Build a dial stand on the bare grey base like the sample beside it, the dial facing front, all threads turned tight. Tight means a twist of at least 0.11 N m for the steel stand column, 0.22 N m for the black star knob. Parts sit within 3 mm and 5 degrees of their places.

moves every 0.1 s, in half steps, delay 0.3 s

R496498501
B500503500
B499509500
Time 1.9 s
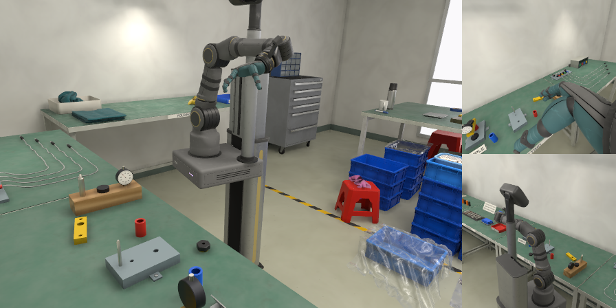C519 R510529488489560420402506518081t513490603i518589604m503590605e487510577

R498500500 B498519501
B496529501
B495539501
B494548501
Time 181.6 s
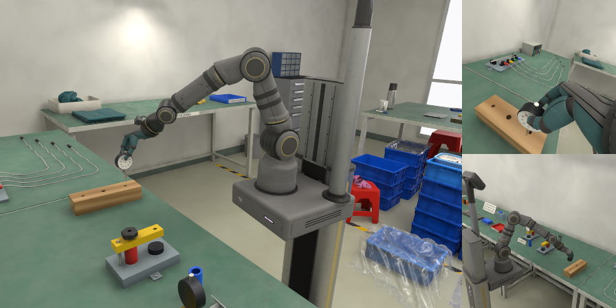C519 R416590505465587464428500570006t513526604i513554605m506537555e519513497

R549472403500446500500
R547474401500446500500
R547476403498446500500
R547480401498444500500
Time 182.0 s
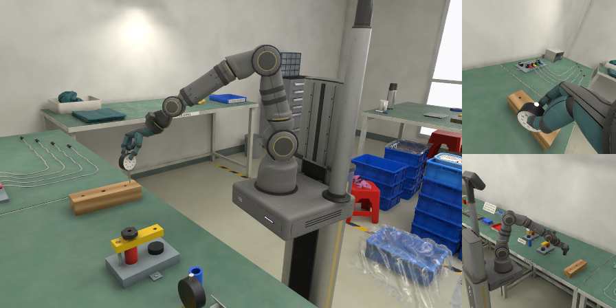C519 R424586491476587456412500547007t513526604i513554605m506537553e527510504

R547482403498444500500
R547484403500444500500
R547486403500446500500
R549488403500446500500
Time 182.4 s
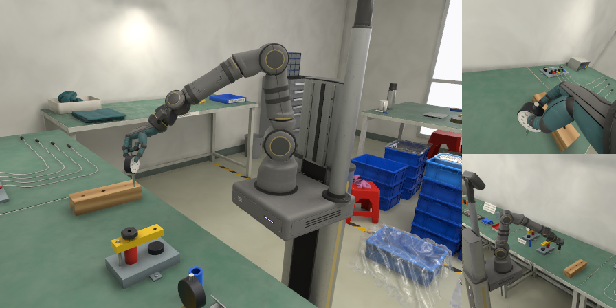C519 R432582476490587451402500520007t513526604i513554605m506538553e532509505

R549492401498446500500
R549494401498446500500
R547496401498446500500
R547496401500446500500
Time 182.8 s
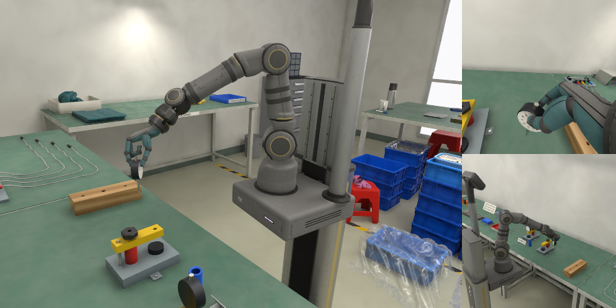C519 R440580461504587451400500491007t513526604i513554605m506538553e533509504

R547498401500448500500
R549496401500446500500
R546500405500448500500
R544506411500450500500e454514494
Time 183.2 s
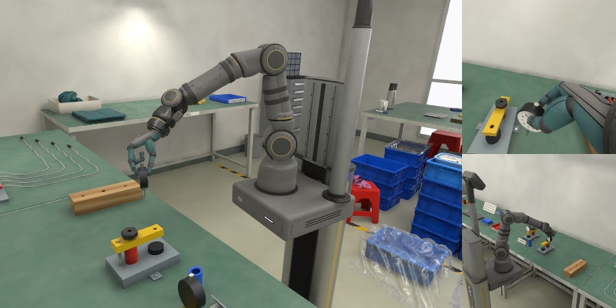C519 R448580445519587454407500463007t513526604i513554605m506538553e531509503

R535516430498462500500
R522530454498476500500
R511532479
R503524492
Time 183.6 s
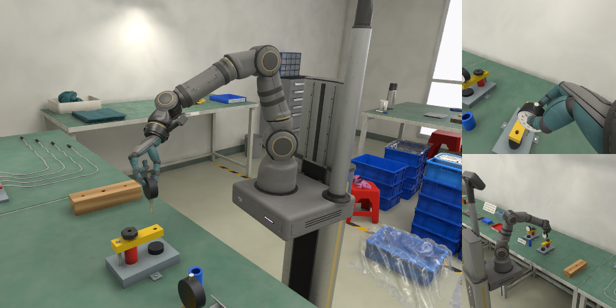C519 R455580431530587461421500438007t513526604i513554605m506538553e525511501

hold
hold
hold
Rt501514496
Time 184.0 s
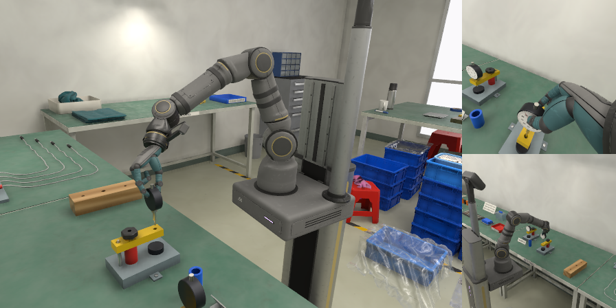C519 R458585427533587463426500433007t513526604i513554605m506538553e520513501

R500500502
R500502502
R500504502
R500508502
R500510502
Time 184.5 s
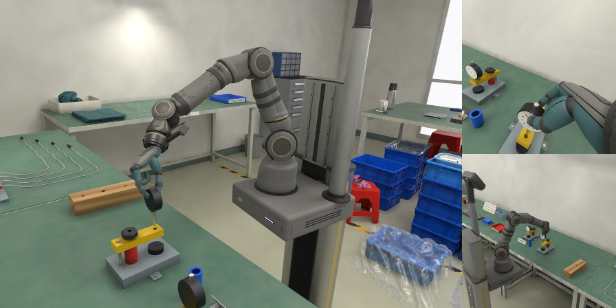C519 R458585426533587463426500433007t513526604i513553605m506538553e520513501

R500512502
R498514502
R498514500
R498514500
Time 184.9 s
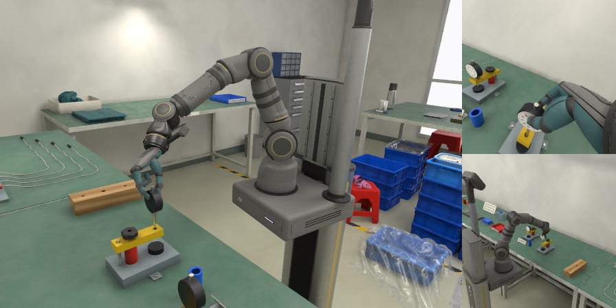C519 R458586427533587463426500433007t513526604i513553605m506538553e519513501

R500514500
R500514500
R500514502
R500512502
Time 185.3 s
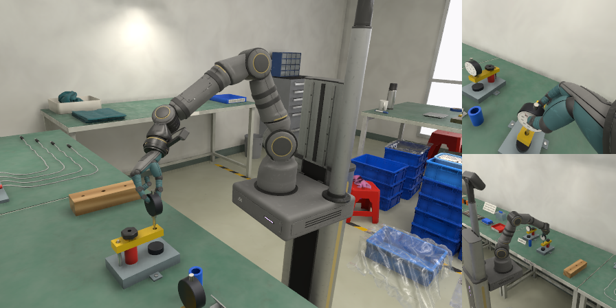C519 R457589427533587463426500433007t513526604i513553605m506538553e518513501

R500512502
R498512500
R498514500
R498514500
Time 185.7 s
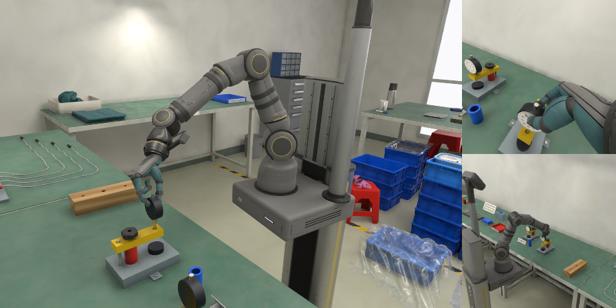C519 R458591427533587463426500433007t513526604i513553605m506538553e517514501

R500514502
R500514502
R500514502
R498512502
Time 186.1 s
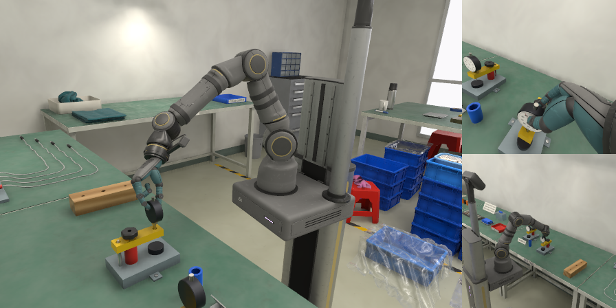C519 R458593427533587463426500433007t512526604i513553605m506538553e516515501

R498512500
R500510500
R500506500
hold
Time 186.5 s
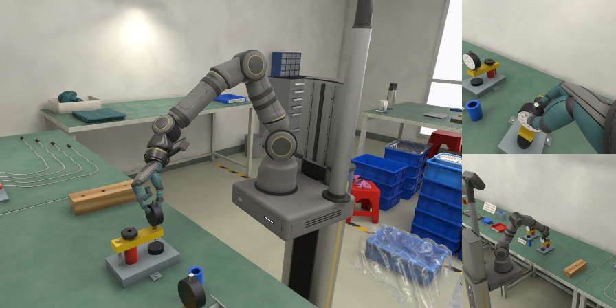C519 R458596427533587463426500433007t512526604i513553605m506538553e514515501

hold
Rt500507498i501493498
Rt500501500i500499500
Rt500499500i500501500
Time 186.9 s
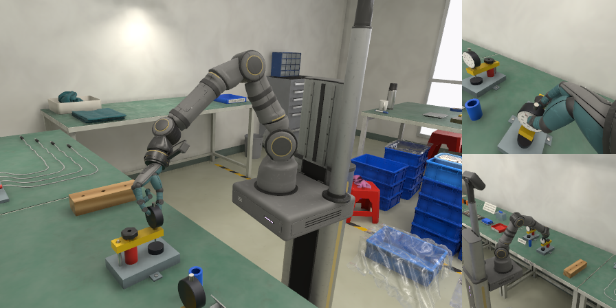C519 R458597427533587463426500433007t513526604i513553605m506538553e514515501

Rt500499500i500502500
Rt500498500i500502500
Rt500498500i500503500
Rt500494500i500505500m500499504
Ri500503500m500500505
Ri500502500m500500505
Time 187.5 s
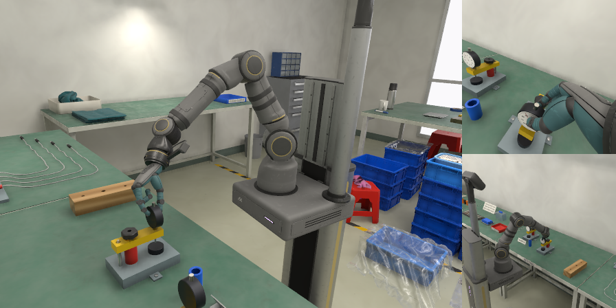C519 R458597427533587463426500433011t512523604i513556605m506538553e514515501

R495484507m500500505
R486460518m499500504
R488428533i500501500m499500503
R500404546
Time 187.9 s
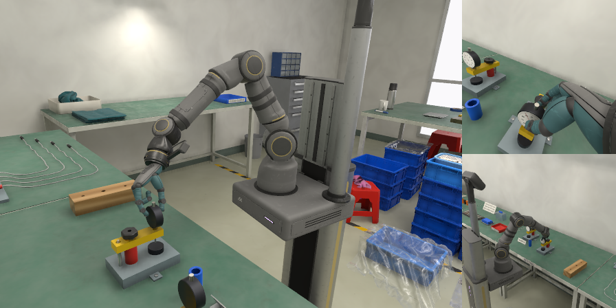C519 R458597427533587463426500433018t512518604i513560605m506537558e514516501

R519394553m500500501
R537398555
R544410552m500500501
R545424544
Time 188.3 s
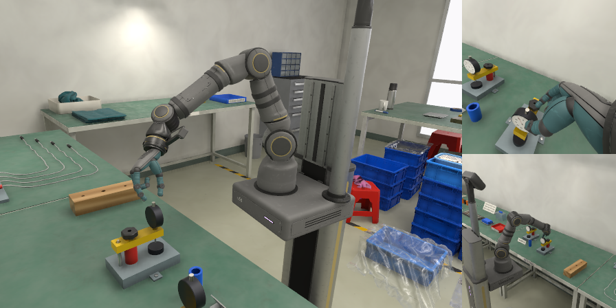C519 R457586432533587463426499433019t512518604i513561605m505537561e519513502

R534444533500500498500
R520468519
hold
R502496502
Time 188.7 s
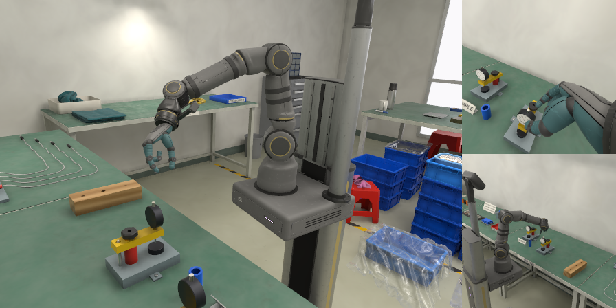C519 R463572439533587463426499433019t512518604i513561605m505537562e534509502

hold
hold
hold
hold
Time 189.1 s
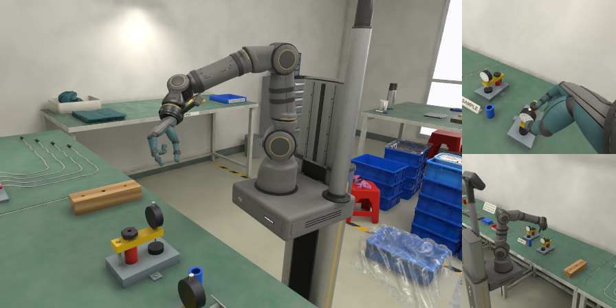C519 R465569441533587463426500433019t512518604i513561605m505537562e538509502

hold
hold
hold
hold
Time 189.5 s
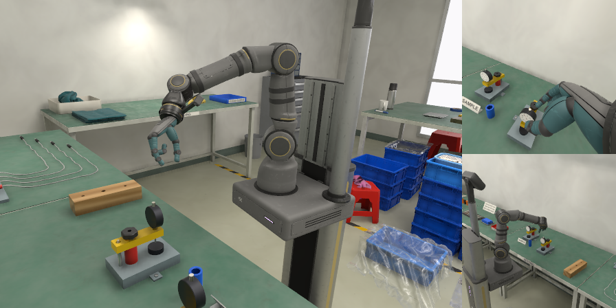C519 R465569441534587463426500433019t512518604i513561605m505537562e538509502

hold
hold
hold
hold
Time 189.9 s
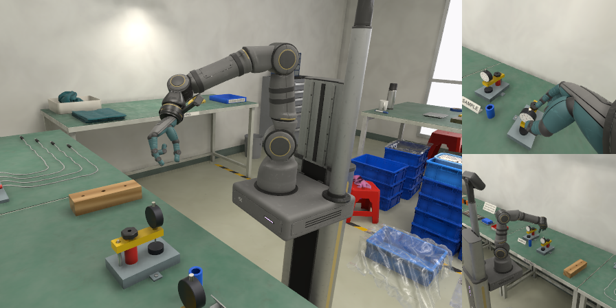C519 R465569441534587463426500433019t512518604i513561605m505537562e538509502

done
